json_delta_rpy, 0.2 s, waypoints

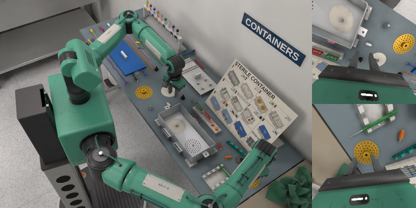R 686 -384 60, 1 -1 -100, 6 100 -1, 44. L 516 140 113, 0 -1 -100, -45 89 0, 30. Base. Camera 83 -794 1274, 21 60 -77, 94 -34 0

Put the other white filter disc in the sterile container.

{"right": {"position": {"x": -0.1, "y": 0.2, "z": 0.0}}, "left": {"position": {"x": 10.3, "y": 49.3, "z": -4.8}, "rotation": {"roll": 0.3, "pitch": 0.1, "yaw": 0.0}}, "base": {"forward": 0.0, "left": -0.2, "turn_left": 0.0}}
